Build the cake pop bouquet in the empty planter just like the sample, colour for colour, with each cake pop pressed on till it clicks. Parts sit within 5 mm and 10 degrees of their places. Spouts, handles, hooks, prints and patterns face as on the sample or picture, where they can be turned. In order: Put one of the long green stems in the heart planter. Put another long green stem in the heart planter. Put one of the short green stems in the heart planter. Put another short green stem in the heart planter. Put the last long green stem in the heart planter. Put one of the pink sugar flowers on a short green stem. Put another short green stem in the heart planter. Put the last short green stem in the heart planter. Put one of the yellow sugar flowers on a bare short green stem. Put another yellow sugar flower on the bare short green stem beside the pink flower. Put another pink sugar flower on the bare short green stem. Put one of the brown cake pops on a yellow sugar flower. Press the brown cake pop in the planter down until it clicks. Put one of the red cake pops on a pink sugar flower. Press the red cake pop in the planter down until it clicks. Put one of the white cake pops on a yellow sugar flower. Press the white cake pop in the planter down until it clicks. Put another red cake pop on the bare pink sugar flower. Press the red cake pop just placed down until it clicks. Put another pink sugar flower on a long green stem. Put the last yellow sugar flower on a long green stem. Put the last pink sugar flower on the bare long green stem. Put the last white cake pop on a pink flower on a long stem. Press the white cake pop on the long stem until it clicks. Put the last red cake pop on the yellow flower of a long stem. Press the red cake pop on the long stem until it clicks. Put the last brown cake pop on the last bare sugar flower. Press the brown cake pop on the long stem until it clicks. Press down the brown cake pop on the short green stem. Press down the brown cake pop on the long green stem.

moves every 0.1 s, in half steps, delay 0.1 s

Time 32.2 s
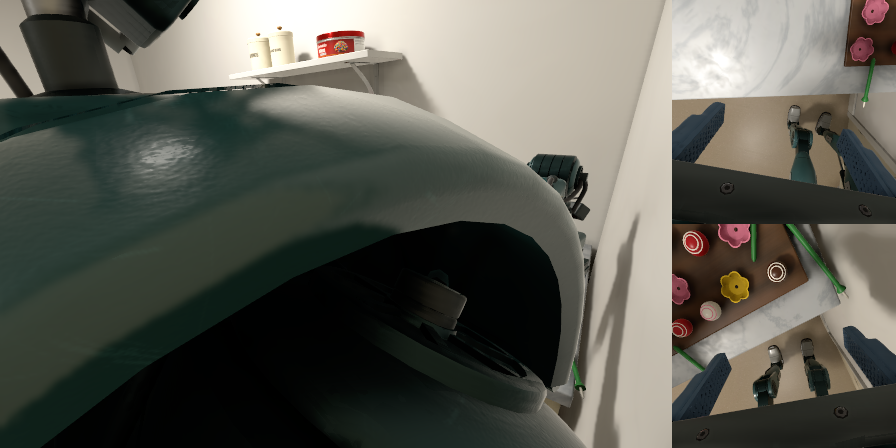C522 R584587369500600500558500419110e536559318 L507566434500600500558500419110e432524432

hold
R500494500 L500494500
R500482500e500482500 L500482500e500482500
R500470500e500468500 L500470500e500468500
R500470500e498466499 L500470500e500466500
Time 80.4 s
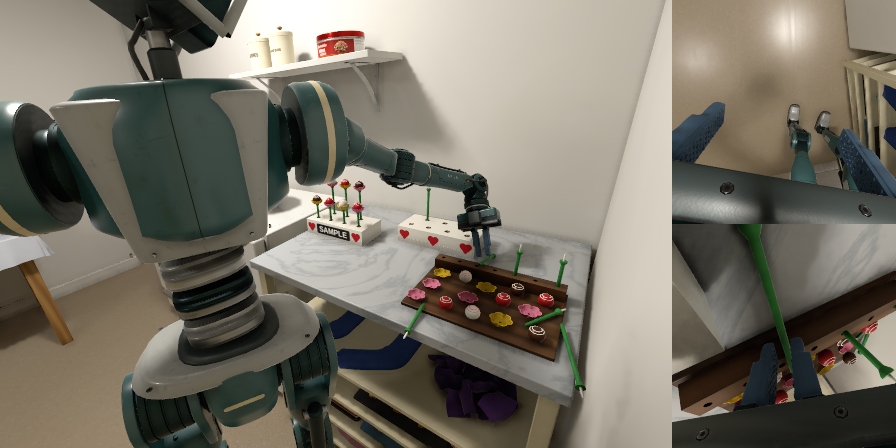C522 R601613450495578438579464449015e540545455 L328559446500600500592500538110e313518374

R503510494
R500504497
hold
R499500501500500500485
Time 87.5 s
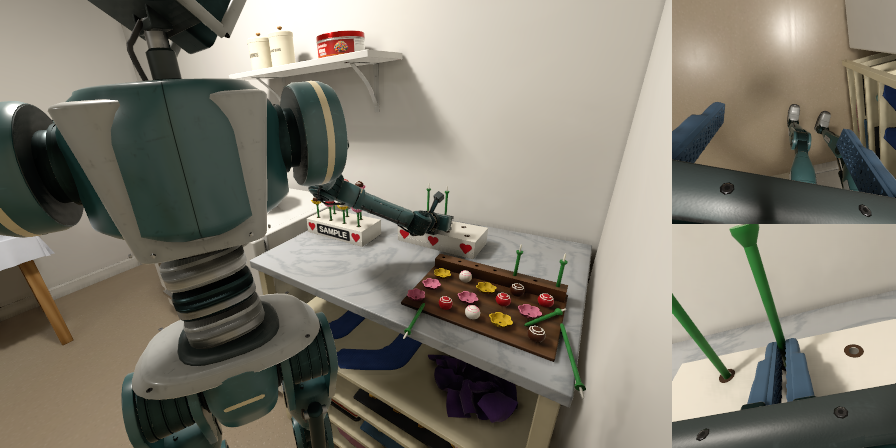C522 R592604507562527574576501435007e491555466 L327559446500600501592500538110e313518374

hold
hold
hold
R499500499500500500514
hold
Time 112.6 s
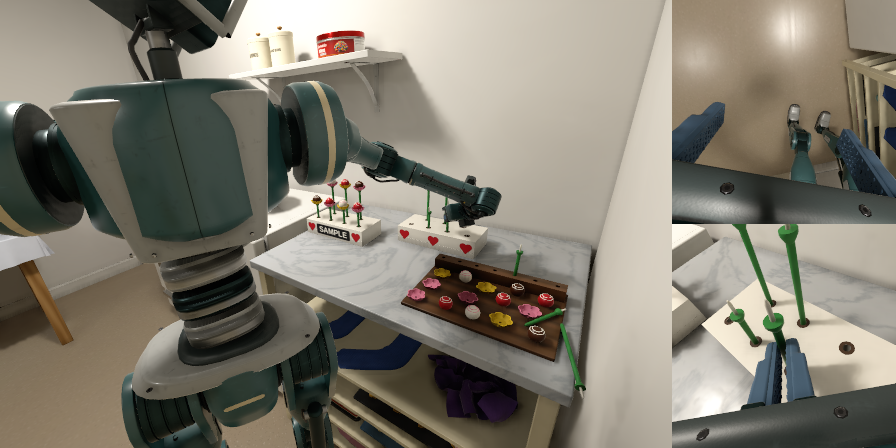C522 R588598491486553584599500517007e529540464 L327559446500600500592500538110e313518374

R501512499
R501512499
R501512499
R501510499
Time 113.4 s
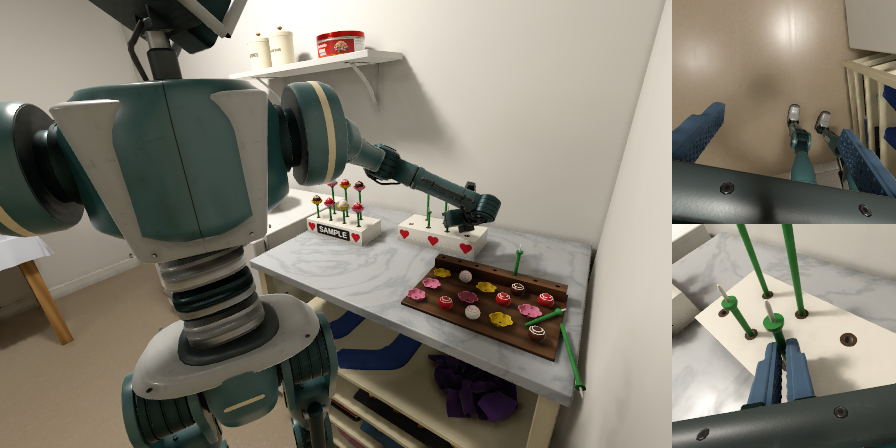C522 R588603491486553584599500517007e530542463 L327559446500600500592500538110e313518374

R500512500
R501512501
R501512501
R500500500500500500500
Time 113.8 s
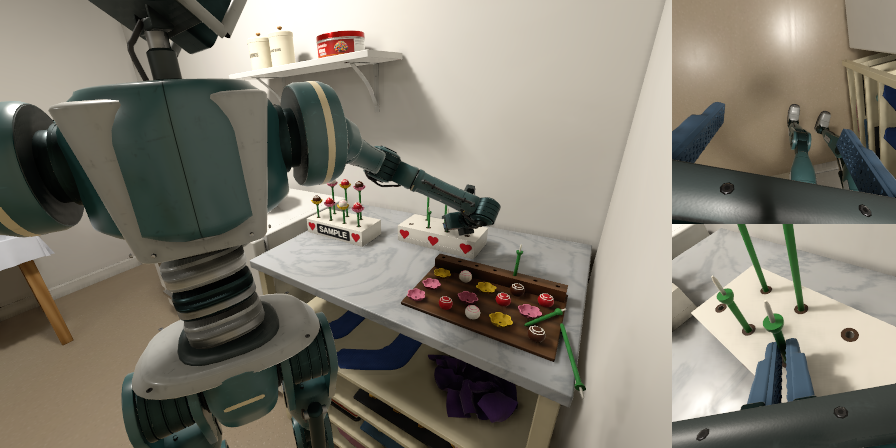C522 R588605490486553584599500517007e530543462 L327559446500600501592500538110e313518374

R501498501
hold
hold
hold
hold
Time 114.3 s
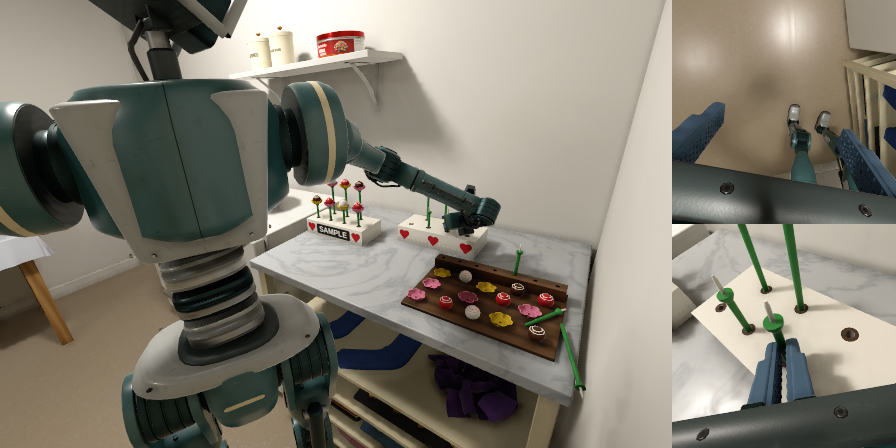C522 R588605490485553584599500517007e530543462 L327559446500600500592500538110e313518374

hold
R501500501500500500513
hold
hold
hold
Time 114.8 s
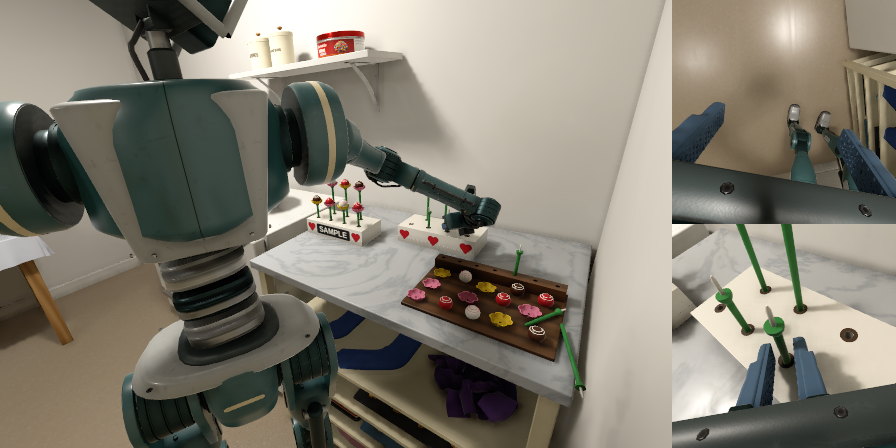C522 R588605491485553584599500517020e531543462 L328559446500600500592500538110e313518374

hold
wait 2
R502496490
R502490479
R507482458499502499500
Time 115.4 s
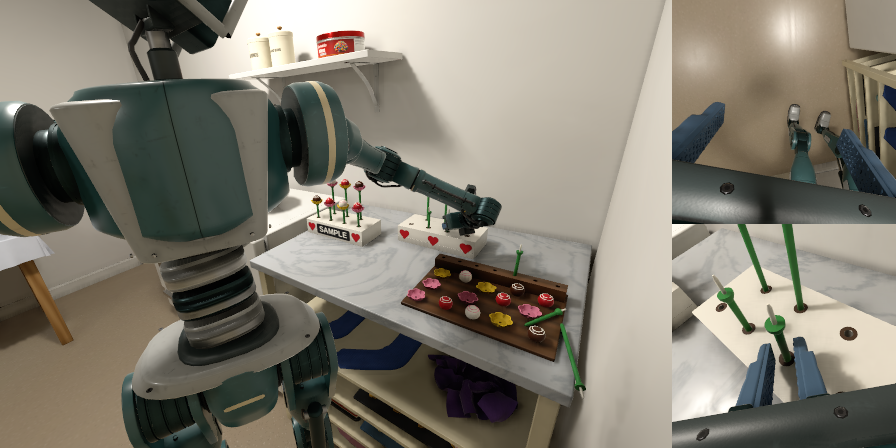C522 R588604489486553584599500517020e531543462 L328559446500600500592500538110e313518374

R508476439496504498500
R509476417485512495500
R508480398473520492500e488496508
R504480388466524491500e484498510
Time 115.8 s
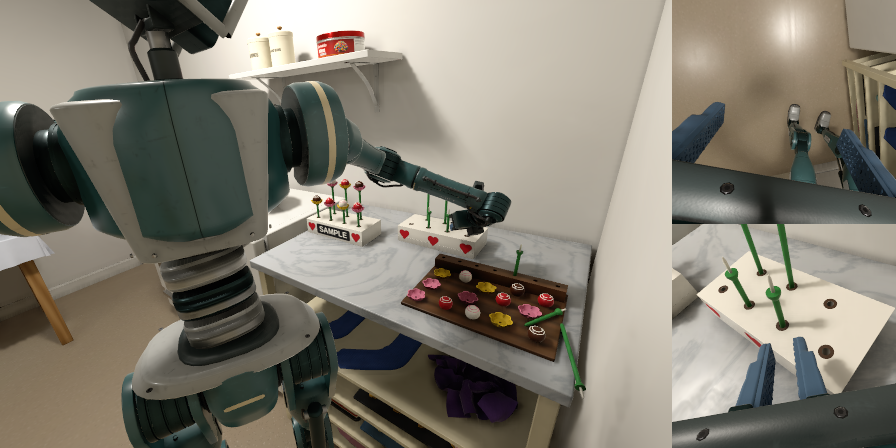C522 R590599474493560580599499510020e531543462 L328559446500600500592500538110e313518374

R506480384462526492493
R506482381461528493500
R506482378459528492500
R504484377458526493500e497520491
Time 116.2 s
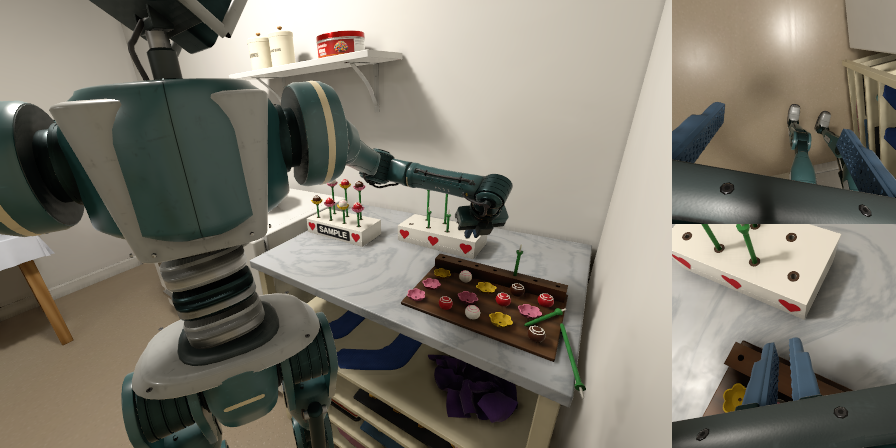C522 R591595448512580559599492491013e527545463 L328559446500600500592500538110e313518374

R506488376458528496500e505520487
R511498376455528496500e506526480
R514508376452528499500
R517520376450528500500
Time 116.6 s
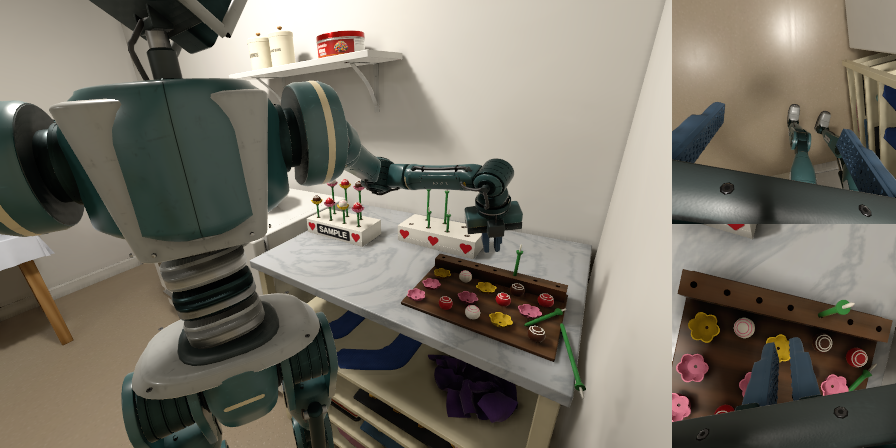C522 R593593421524594526595483474013e527550460 L328559446500600500592500538110e313518374

R521530377449526502500
R525540385449526504500
R527548389450526506500
R527552392452524507500
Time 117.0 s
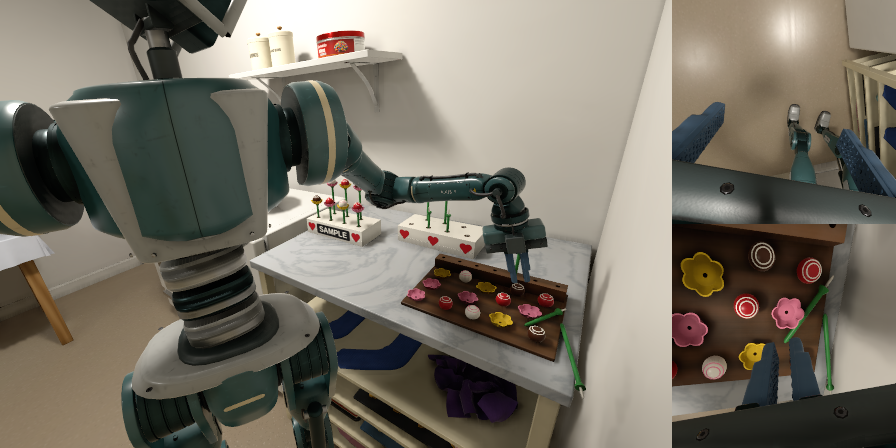C522 R597600394523596485589473464013e530558453 L327559446500600500592500538110e313518374

R525550396453522512500
R522542410459518512500
R517534428467514509500
R511524454479508507500
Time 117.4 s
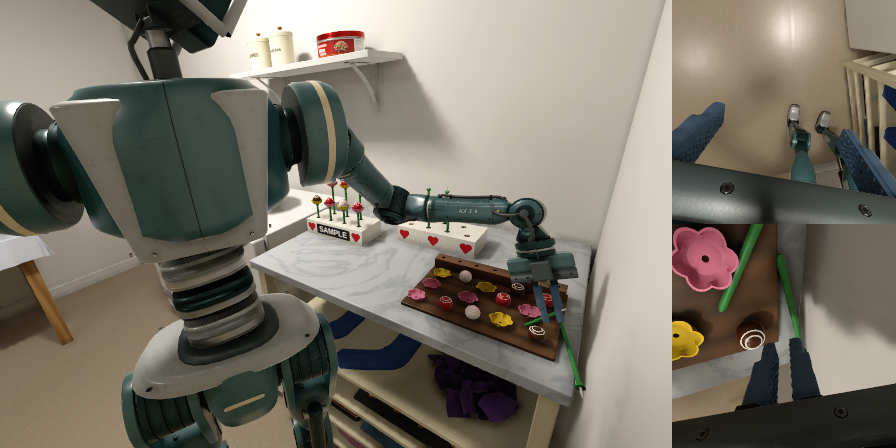C522 R602610373511587453586468460013e534565442 L328559446500600500592500538110e313518374

R506514472487504504500
R502508487
hold
R501500501500500500500
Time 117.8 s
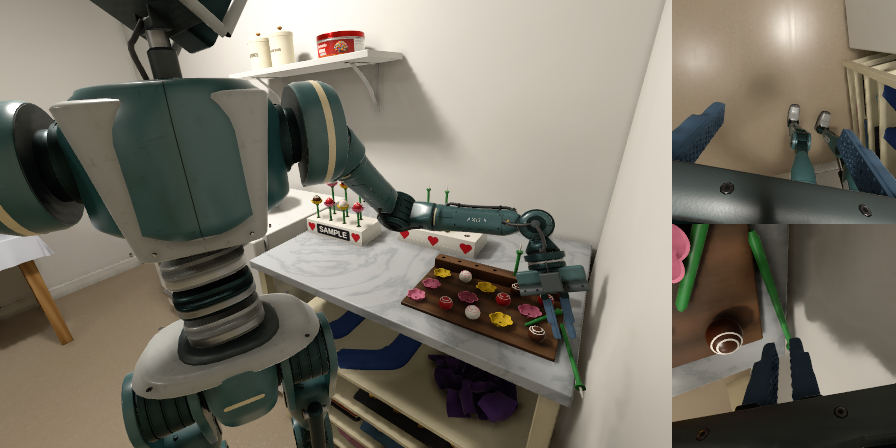C522 R604612368507583445585467460013e536568437 L327559446500600500592500538110e313518374

R501500501
hold
R503506500
R506514497
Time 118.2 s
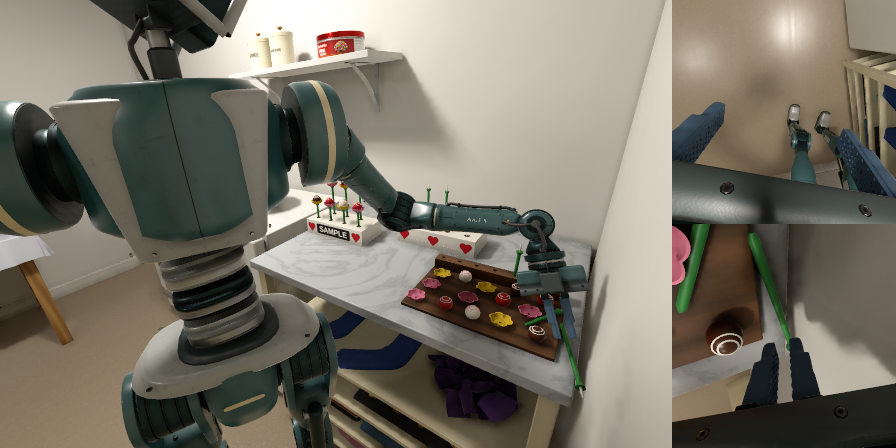C522 R604613368507583445585467460013e536568437 L327559446500600500592500538110e313518374

R510522496500498500500
R511528497e496520473
R509526497e492524472
R506516497e496516479
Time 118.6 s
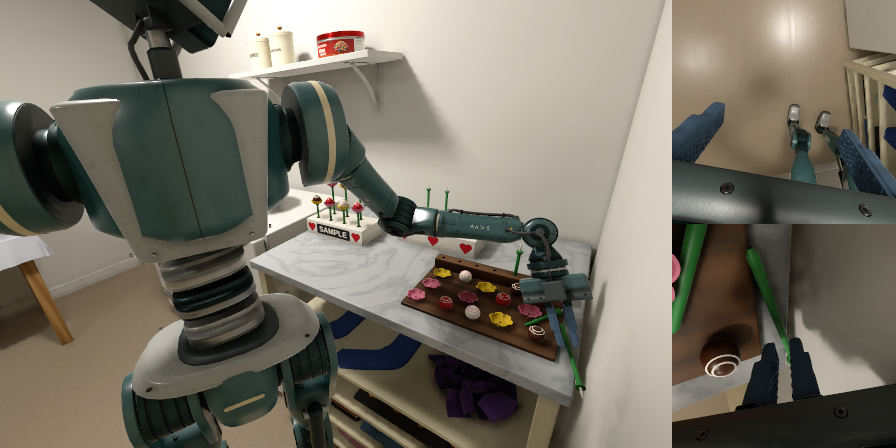C522 R606618367507583445586467461013e536570433 L328559446500600500592500538110e313518374

R503508500e497508489
hold
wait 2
R500500500
R503504500e497506491
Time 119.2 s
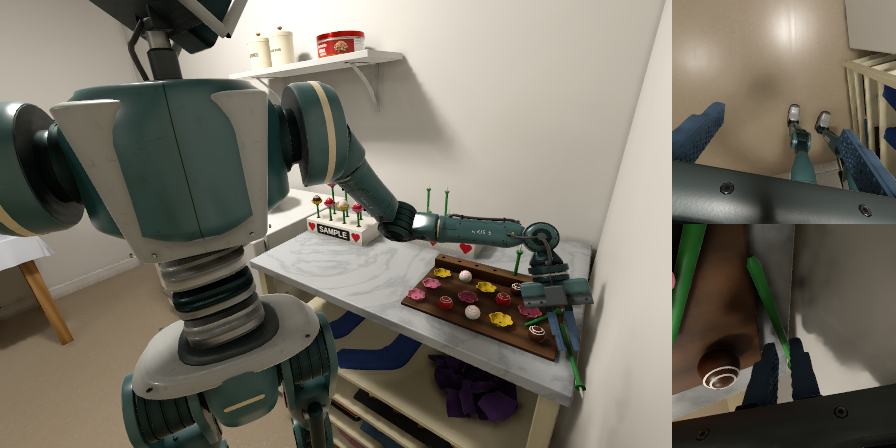C522 R606619367507583445586467461013e535572430 L327559446500600500592500538110e313518374

R503508500e496510484
R503508500e495510483
R504508499e496510484
R503510497e496510484
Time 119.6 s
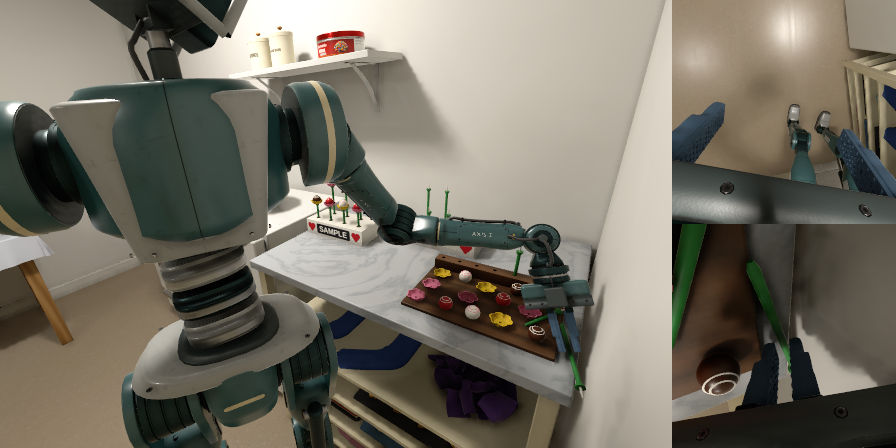C522 R607620367507583445586467461013e534574428 L328559446500600500592500538110e313518374

R501510499e496510484
R503508500e496508484
R503506500e497506489
R500500500e500498503
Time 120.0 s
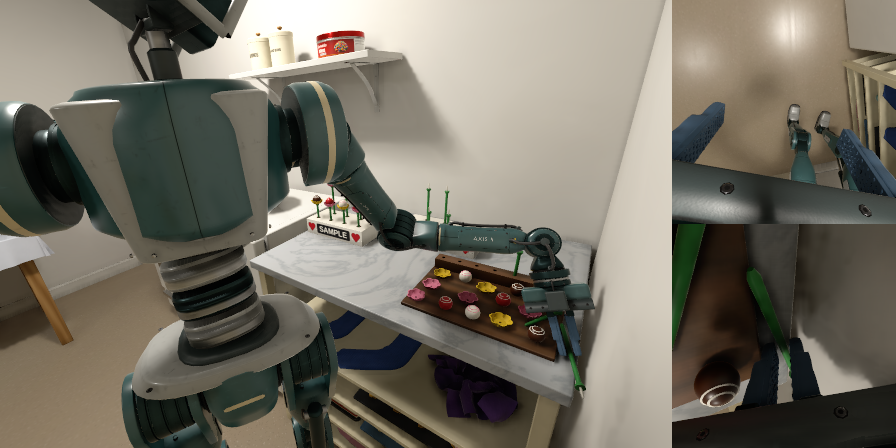C522 R608622367507583445586467460013e534576424 L327559446500600500592500538110e313518374

hold
hold
hold
hold
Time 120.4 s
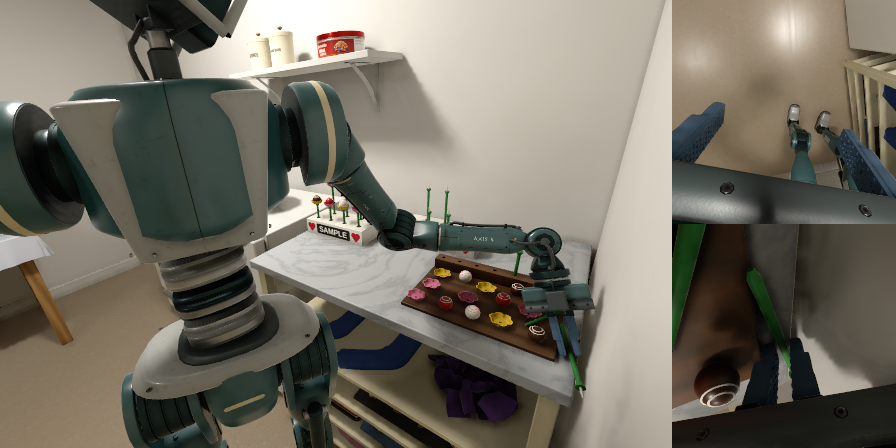C522 R607622367507583445586467460013e534576425 L327559446500600500592500538110e313518374

hold
R500500500500500500487
hold
R501502499e497508489
hold
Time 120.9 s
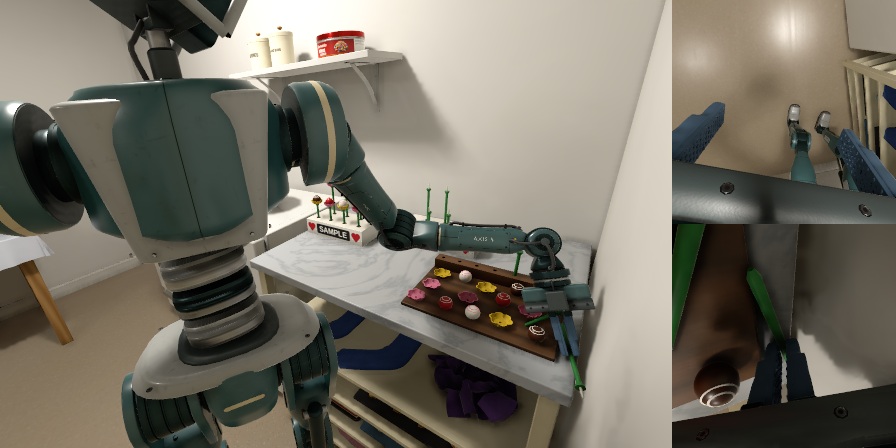C522 R608622367507583445586467460007e534576425 L328559446500600500592500538110e313518374

hold
hold
hold
R496490501
R491476503
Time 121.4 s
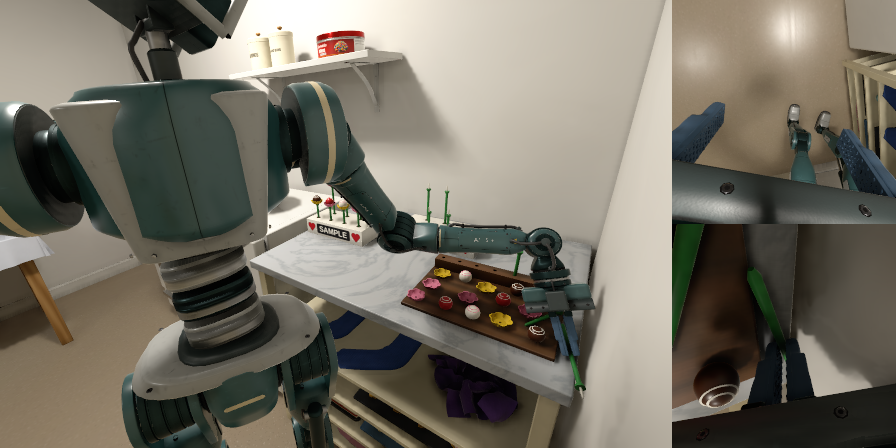C522 R608622367507583445586467460006e533577423 L327559446500600500592500538110e313518374

R483454505
R470438512499506501500
R454446530500526506500
R441466551503546509500
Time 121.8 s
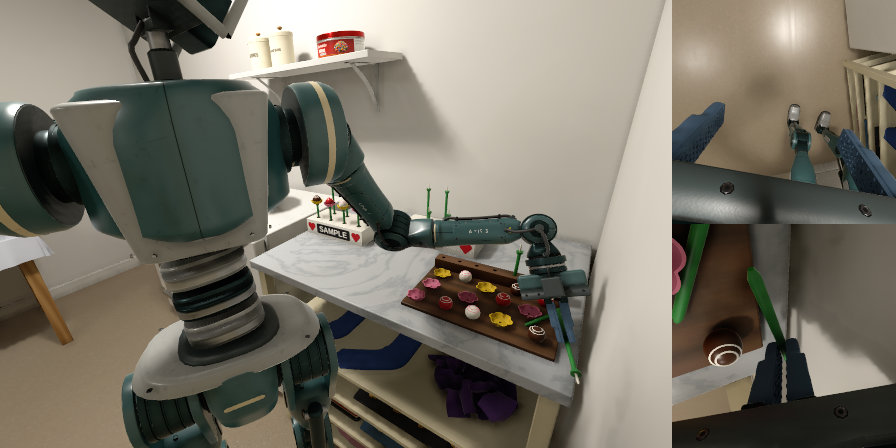C522 R604613368507583445585466459006e531577427 L328559446500600500592500538110e313518374

R439484564504558507500
R439496566504560507500
R442500567505560509500
R443500568505560509500
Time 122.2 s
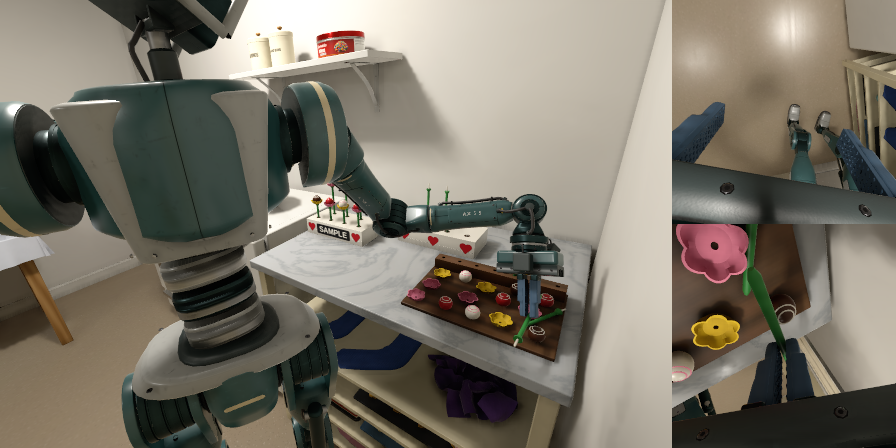C522 R590608381481584450564472429006e532571436 L328559446500600500592500538110e313518374

R442502569507560507500e509458547
R443502571507560504500e513438560
R446500571507560504500e517422564
R447500570507560504500e518414557
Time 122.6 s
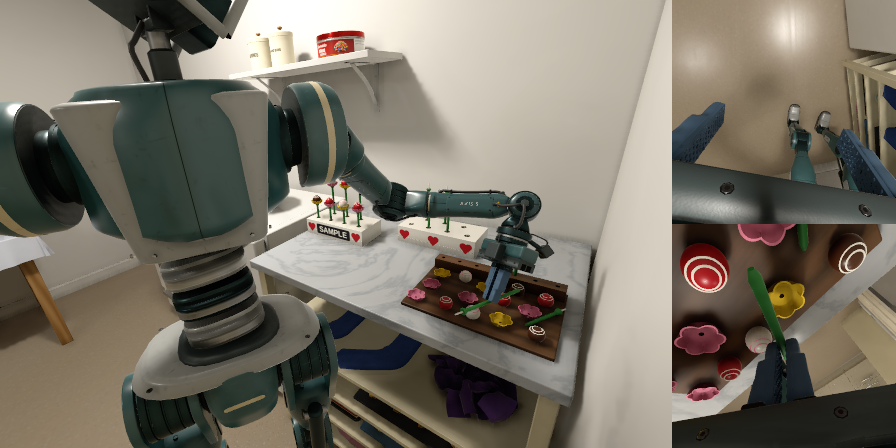C522 R578609396458585468527478406006e534562447 L328559446500600500592500538110e313518374

R447500570508558503500e513422546
R449500571510558502500e506430538
R450500572510560502500e505428534
R452500571508560500500e501434530
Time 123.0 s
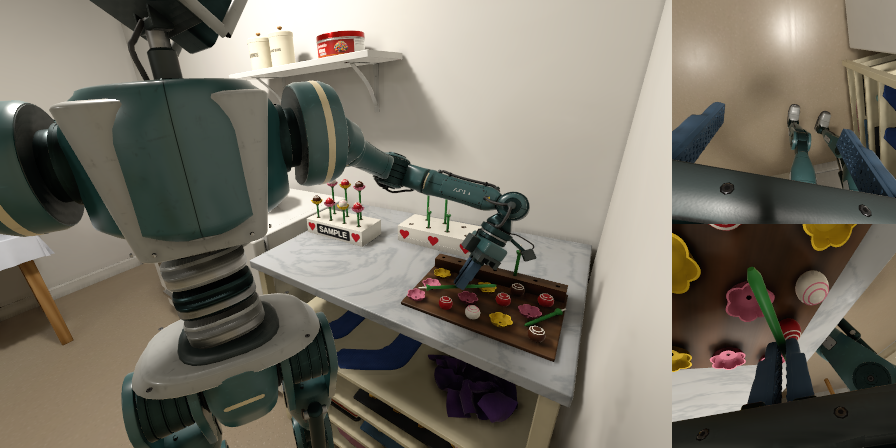C522 R566609412448585496483485403006e536545458 L328559446500600500592500538110e313518374

R453500572508558500500e488450528
R455500571507558499500
R452502574509558497500
R450508578509558497500
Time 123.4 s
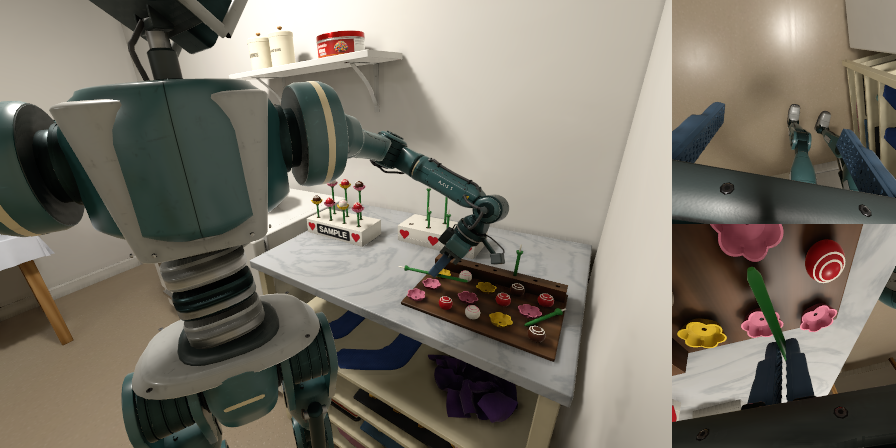C522 R556609427453585524442491419006e534533464 L328559446500600500592500538110e313518374

R447516584507558496500
R444522586506556494500
R447524578506548494500e446468527
R456524564504538496500e450482520
